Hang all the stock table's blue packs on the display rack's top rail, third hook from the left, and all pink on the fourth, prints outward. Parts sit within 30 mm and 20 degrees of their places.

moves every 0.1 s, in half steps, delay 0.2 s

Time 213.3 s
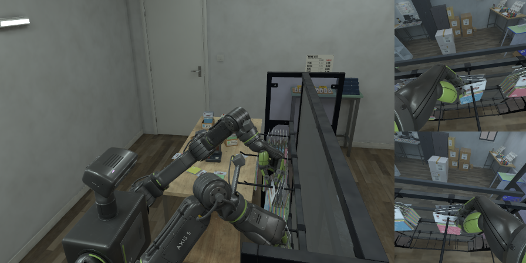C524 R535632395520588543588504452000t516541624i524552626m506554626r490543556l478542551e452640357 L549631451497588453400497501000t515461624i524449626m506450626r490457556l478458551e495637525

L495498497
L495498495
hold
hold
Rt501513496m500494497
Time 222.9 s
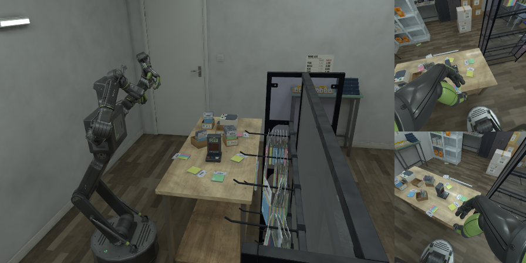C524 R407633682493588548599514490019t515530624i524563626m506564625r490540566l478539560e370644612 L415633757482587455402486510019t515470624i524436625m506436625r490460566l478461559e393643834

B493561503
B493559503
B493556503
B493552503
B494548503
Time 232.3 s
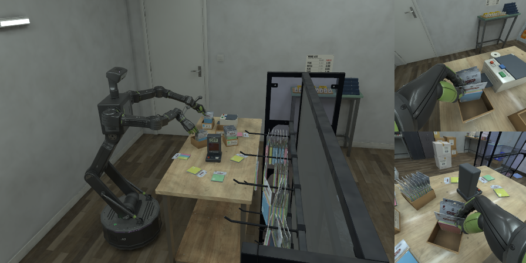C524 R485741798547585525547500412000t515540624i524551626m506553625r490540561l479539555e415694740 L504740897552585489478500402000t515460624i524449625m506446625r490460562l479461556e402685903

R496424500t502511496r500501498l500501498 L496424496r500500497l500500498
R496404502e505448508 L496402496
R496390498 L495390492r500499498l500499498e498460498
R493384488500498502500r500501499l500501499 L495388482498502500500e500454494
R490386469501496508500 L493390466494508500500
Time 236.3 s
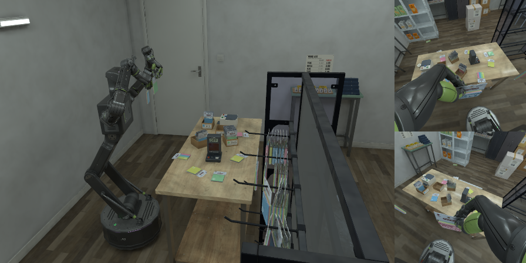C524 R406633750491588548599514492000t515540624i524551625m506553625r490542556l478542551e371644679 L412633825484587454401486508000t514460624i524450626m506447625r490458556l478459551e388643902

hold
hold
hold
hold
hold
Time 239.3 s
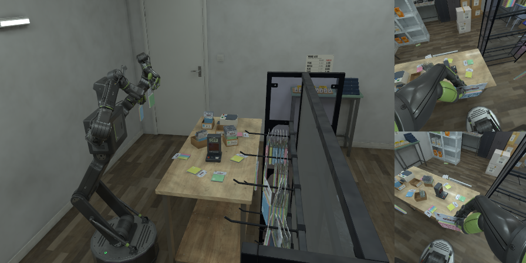C524 R408633664493588548598514489000t515540624i524551625m506553625r490542556l478542551e369644590 L416633739482587455402486511000t515460624i524450626m506447625r490457556l478459551e395643813

B508438496
B508441496
B507444497
B507446497
B506450497
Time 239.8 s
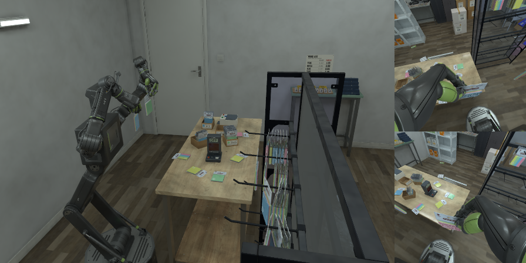C524 R407633628494587548598514487000t515540624i524551625m506553625r490542556l478542551e368644556 L417633703482587455402486513000t515460624i524450626m506447625r490457556l478459551e397643779

B506456497
B505460497
Ri498494497m500495497r500501499 B505464498
B504469498
B503475498
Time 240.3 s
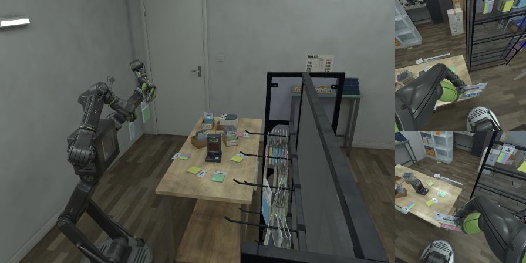C524 R407633602494587548598514486000t515540624i524551625m506553625r490542556l478542551e367644532 L417633677481587455402486514000t515460624i524450626m506447625r490457556l478459551e398644754

B502481499
B502487500
B501493500
B501497499
B503496499
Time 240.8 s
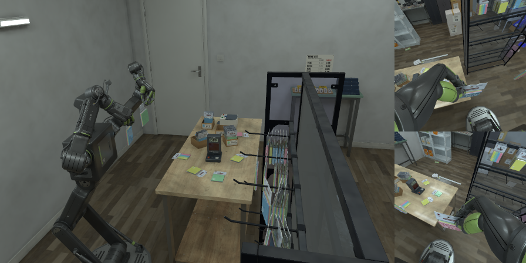C524 R406633591495587548598514486000t515540624i524551625m507553625r490543556l478542551e366644523 L417633666481587455402486514000t515460624i524450626m506447625r490457556l478459551e398644745

B506492499
B509486499
R500500488 B513481499
B517476499
B520472498
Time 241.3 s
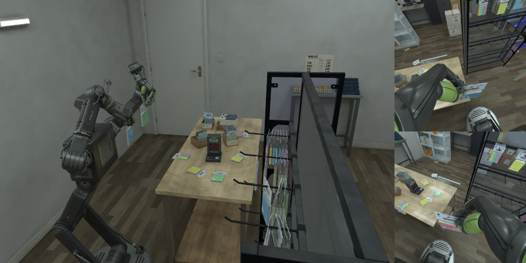C524 R408633588495588548598514486000t515540624i524551625m507553625r490543556l478542551e369644516 L419633663481587455402486514000t515460624i524450626m506447625r490457556l478459551e402643738

B523468498
B526464497
B528460497
B530457497
B533453497
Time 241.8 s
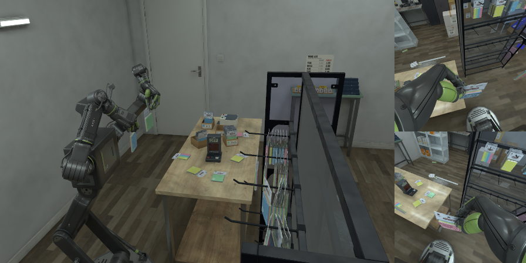C524 R418633568495588548598514485000t515540624i524551625m507553625r490543556l478542551e378644496 L429633642480587455402486515000t515460624i524450626m506447625r490457556l478459551e412643718

B535450496
B537447496
B539445496
B540444496
B541442496
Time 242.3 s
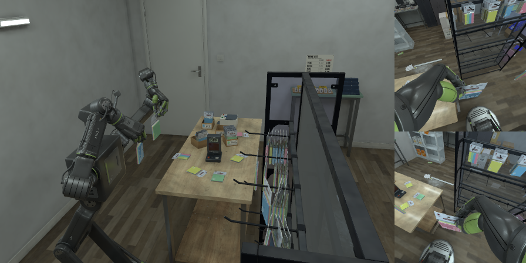C524 R431633537496588548598514483000t515540624i524551625m507553625r490543556l478542551e391644465 L444633612480587455402486517000t515460624i524450626m506447625r490457556l478459551e429643686

B542440496
B542440495
B542440495
B543439496
B543439496
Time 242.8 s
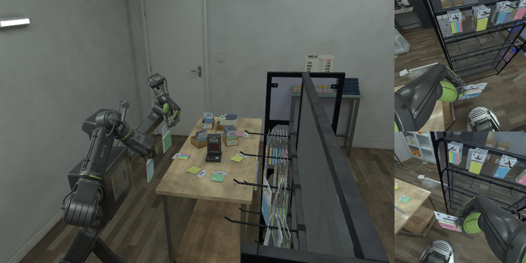C524 R447633500497588548597514482000t515540624i524551625m507553625r490543556l478542551e406644429 L461633575479587456403486518000t515460624i524450626m506447625r490457556l478459551e447643650

B542441496
B540443496
B539444496
B538446496
B537449496
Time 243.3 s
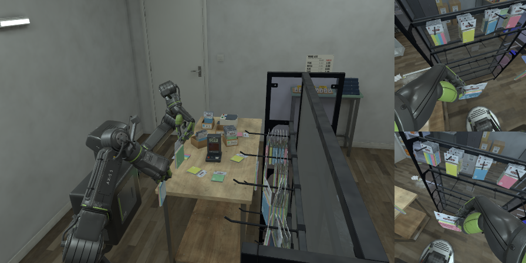C524 R463633463497587548597514480000t515540624i524551625m507553625r490543556l478542551e420644393 L478633537478587456403486520000t515460624i524450626m506447625r490457556l478459551e465643613

B534452496
L499498504 B532454497
B530458497
B527461497
B524465497
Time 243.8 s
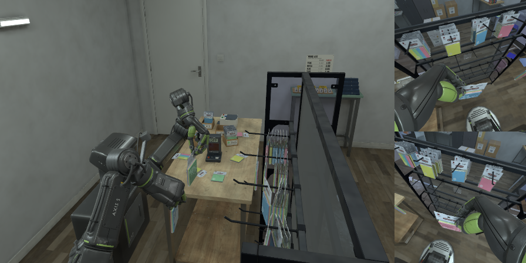C524 R475633432498587548597514479000t515540624i524551625m507553625r490543556l478542551e431644364 L491633506478587457403486521000t515460624i524450626m506447625r490457556l478459551e479643583

B521470498
B519474498
B515479498
B512483499
Lt502487495i499505498 B508488499
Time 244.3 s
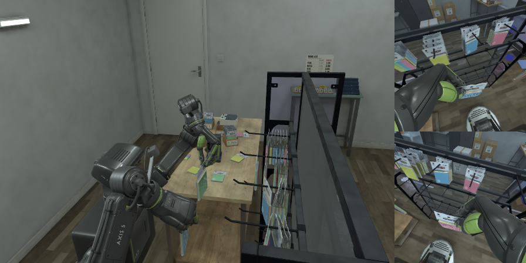C524 R482633412498587548597514478000t515540624i524551625m507553625r490543556l478542551e437644346 L499633486477587457403486522000t515460624i524450626m506447625r490457556l478459551e487643565

Rt503511496i499495499 B505493500
hold
hold
Rt502511496i498493497
hold
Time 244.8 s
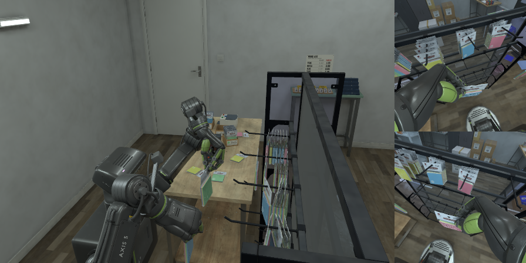C524 R484633407499587548597514478000t516540624i524552626m507552625r490543556l478542551e439644342 L501633481477587457404486522000t514461624i524451625m506447625r490457556l478459551e489643561

hold
hold
hold
hold
hold
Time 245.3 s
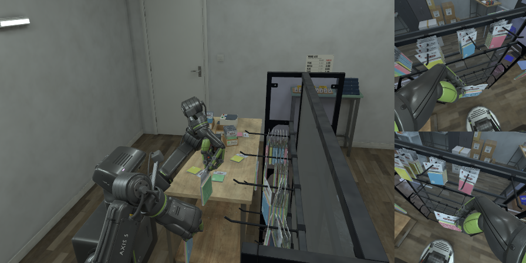C524 R485633407498588548597514478000t515540624i524551625m507552625r490543556l478542551e439644342 L502633481477587457404486522000t514461624i524451625m506447625r490457556l478459551e489643560

hold
hold
hold
R510492498 L509492484
R523484495 L521482467
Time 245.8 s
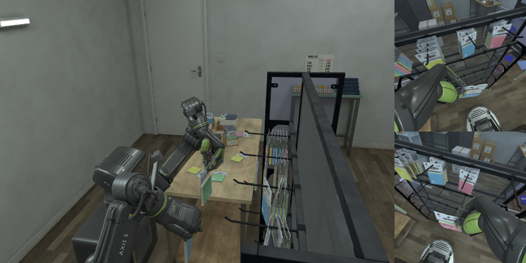C524 R484633408499588548597514478000t515540624i524551625m507552625r490543556l478542551e439644342 L501633481477587457403486522000t514461624i524451625m506447625r490457556l478459551e489643560

R537480492500502500500 L531476448500502500500
R547476489 L539470436
R551472489500504500500 L542468431500502498500
R547472489 L540468433500502498500
R536476494 L531472446
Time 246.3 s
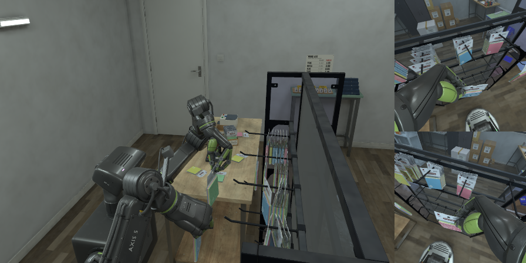C524 R494629405499587548596514477000t515540624i524551625m507552625r490543556l478542551e445641346 L509628469476587457404485523000t514461624i524451625m506447625r490457556l478459551e494637547

R526482496500502498500 L522478460500502498500
R512488499 L510488481
hold
L497498503
hold
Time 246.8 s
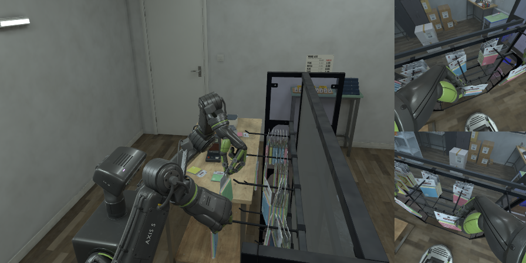C524 R502624403500588548596514475000t515540624i524551625m507552625r490543556l478542551e448638350 L517623458476588458404486525000t514461624i524451625m506447625r490457556l478459551e496633537

hold
hold
hold
hold
hold
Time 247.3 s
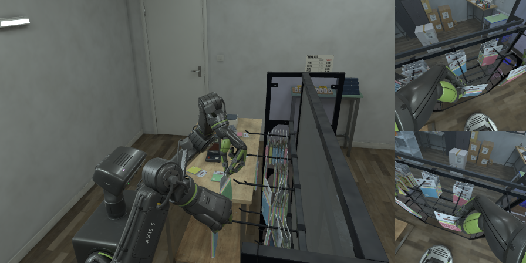C524 R502624404500588548596514475000t515540624i524551625m507552625r490543556l478542551e448639350 L516623458477588458404486525000t514461624i524451625m506447625r490457556l478459551e496633537

Rt501512496m499496499 Lt504486495m500505497
hold
R504504499 L506504501
R516512496 L518510498498500502500
R521514495 L522514497
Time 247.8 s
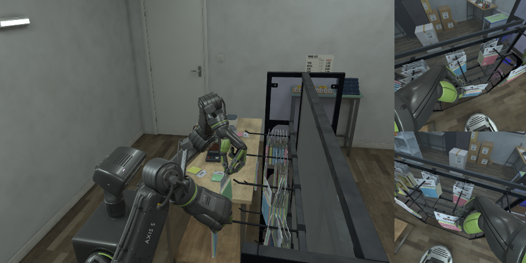C524 R502624404500588548596514475000t515540624i524551625m506553625r490543556l478542551e448639349 L517623458477588458404487525000t515461624i524451625m506447624r490457556l478459551e496633537

R520514496 L522514497
R516512496 L518512498
R511510495 L514512499e503504503
R511510495 L514512499
R513510495i498495498m500494497 L514512499
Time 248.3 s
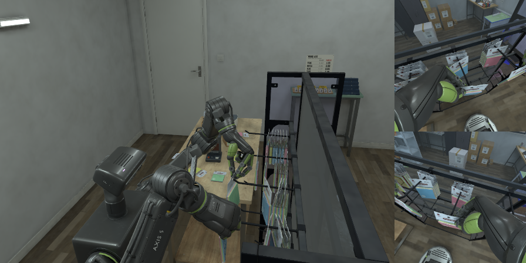C524 R508628402500588548596514475000t515540624i524551625m506553626r490543556l478542551e450642349 L523627457476587457404485525000t514461624i524452625m506446625r490457556l478459551e498636537

R511508495 L510508500
R504502499 L502502502
hold
hold
hold
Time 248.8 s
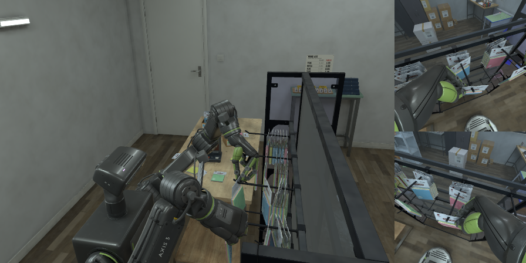C524 R511631401500587548596514475000t515540624i523551625m506553625r490543556l478542551e450643348 L526629456476587457404485525000t514461624i524451625m506446625r490457556l478459551e499637537

hold
L498498500
hold
hold
hold
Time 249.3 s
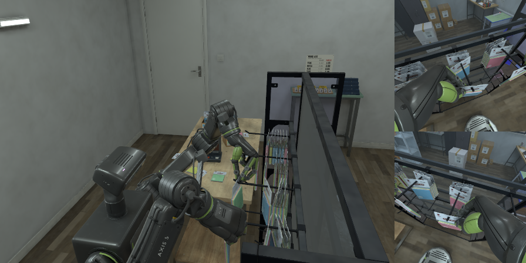C524 R510631401500588548596514475000t515540624i523551625m506553625r490543556l478542551e450643348 L525629456476587457404486525000t515461624i524451625m506446624r490457556l478459551e499637537

hold
R504500499500504498500 L504500501500496498500
R514502497499510496500 L514502499499492496500
R525502494498520492500e496496501 L526502496500480490500
R536502494497528488500e497492503 L535502492499472486500
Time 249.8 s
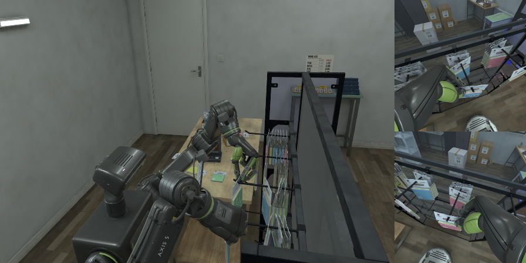C524 R511631401502588548595513473000t515540624i523551625m506553625r490543556l478542551e450643348 L526630456477587457404486523000t515461624i524451625m506447624r490457556l478459551e499637537

R539500491495528489500 L537500492499472486500
R543500490496522491500 L541498491500476490500
R548500487499514494500 L549500489499486494500
R550502487 L552502486
R545500490 L546502487
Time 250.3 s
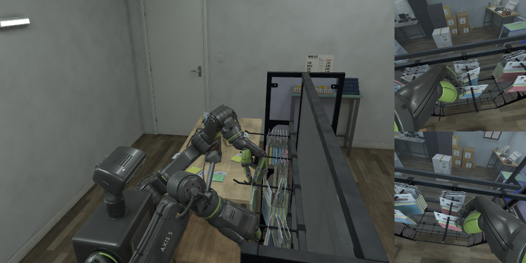C524 R523632398519588544588504453000t515540624i523551625m506553625r490543556l478542551e452641350 L538630454496588453400496502000t515461624i524451625m506447624r490457556l478459551e499635534

R533500491 L531500491
R514498497 L514498497
hold
hold
hold
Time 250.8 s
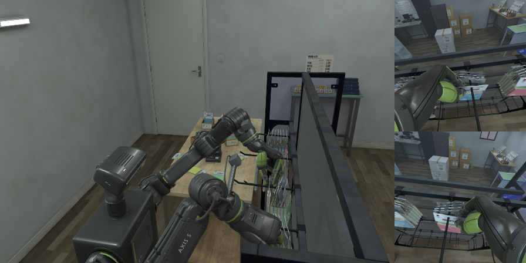C524 R532632396519588544588504452000t515540624i523551625m506553625r490543556l478542551e455642353 L547631451496588453400496501000t515461624i524451625m506446624r490457556l478459551e501636530

hold
R494498501t502509497i499496499m500495498 L494498501t503489496i499503499m500504498
R490498502t501503499i500498500m500498499 L490498502t501496499i500501500m500502500
R488498503t500499500i500501500m500501500 L488498503t500501500i500499500m500499500
R488496501t499497500i500504500m500503500 L488496503t500503500i500498500m500497500
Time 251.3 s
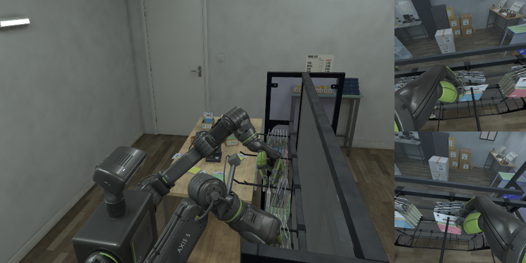C524 R532632396520588544588504452000t515540624i523552626m507553625r490543556l478542551e455642352 L547631451496588453400497501000t515460624i524451625m506446624r490457556l478459551e501636530

R489490496t499495500i500505499m500505500 L492490508t500505500i500496501m500495500
R490484490t500489500i500513500m500510500r500499502l500499501 L495482515t500511500i499488499m500489500r500501502l500501503
R486474483t500492500i500509500r500498506l501498505 L496474526t500507500i499486500m500493500r500502506
R477470481500498500500i500506500r500499504l500498504 L485470534i499491499r500501505l501503504
R445478492498492502500t500499500r500499507l501499506e473492488 L450478540501506504500r500501503l501501504e480492531
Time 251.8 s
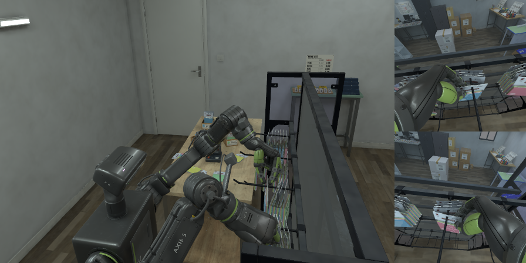C524 R529630394520588544588504452013t515532624i524561626m507560625r490542557l478541551e454641352 L545628453496588453400497501013t514468624i524443626m506438625r490458557l478459553e499635531

R411488506501486506500 L411490543501512506500r500502503l501501504e479498550
R395496516501482506500r500499505l501499504 L396498546501514506500r500502503e482506555
R397500523501482506500r500500502l500500502 L396504548501514506500r500501503e482512557
R406512536502482508500 L406516554502514508500r500500502l500500502
R415520548502482508500 L413524561502512508500
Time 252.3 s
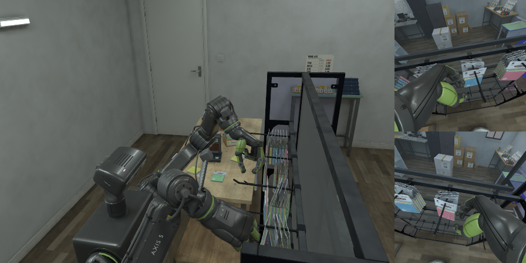C524 R510627394513588546592507462020t515529624i524564626m507564626r490540565l479539559e444641346 L527625464490588454401493509019t514470624i523436625m506436625r490461563l479461558e494635544

R426524554502484508500 L426528562502512508500r500499501l500500501
R434522552501486506500 L433526556502510508500r500499501
R446516541501488506500 L444520543501508506500
R461510527501492504500 L460512530501506504500
R478506513 L479506515
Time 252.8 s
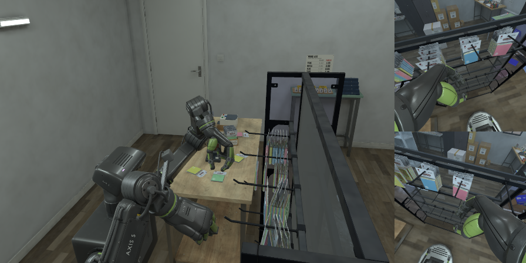C524 R489632406501588548596512475020t515529624i524564626m507564626r490540566l478539559e441643343 L506632479481588456403488519019t514470624i523436625m506436625r490460565l479461560e489643559

R493502504 L493502504
hold
hold
hold
hold
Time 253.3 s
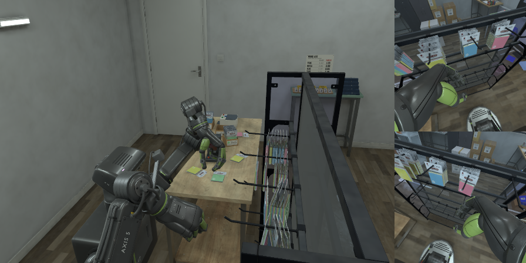C524 R485633409499588548596514477020t515529624i524564626m507564626r490540566l478539559e440643343 L502634482478588457403486521019t514470624i523436625m506436625r490460566l479461560e489644561

B499501500
B496504500
B492509499
B488514499
B484518499
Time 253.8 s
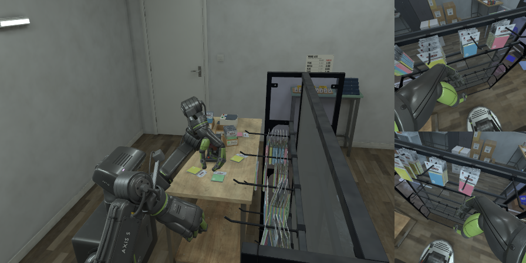C524 R485634409499588548596514478020t515529624i524564626m507564626r490540566l478539559e439643345 L501634483478588457403486521019t514470624i523436625m506436625r490460566l479461560e488644563

R494496512500498500500 B480522498
B476527498
R499498502500500500500 B473531498
B470534498
B467537497
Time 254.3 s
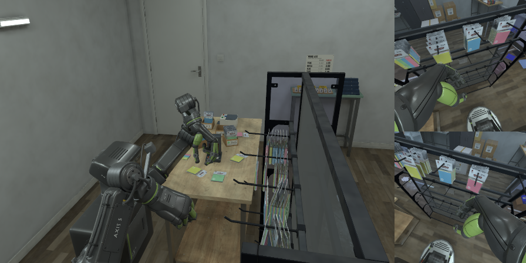C524 R476633423498588548597514478020t515529624i524564626m507564626r490540566l478539559e430643360 L493633497478588457403486521019t514470624i523436625m506436625r490460566l479461560e480644578

B464541497
B461544497
B458547497
B456549496
B455551496
